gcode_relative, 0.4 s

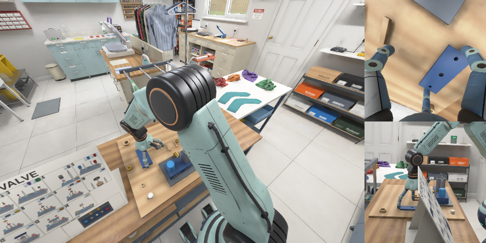R 457 110 28, 0 -12 -99, 1 99 -12, 142, tips 0 -75 146, 69 45 144, -69 45 144. Base. Camera 43 165 634, 60 -39 -69, -55 -84 0

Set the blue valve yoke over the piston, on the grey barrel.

G91 G1 X-0.3 Y-0.4 Z17.3 A0.0 B0.0 C0.0 S124.5
M100 (thumb) 0.0 2.9 0.0
M100 (index) 4.2 -4.7 0.6
M100 (middle) -4.3 -4.9 0.6
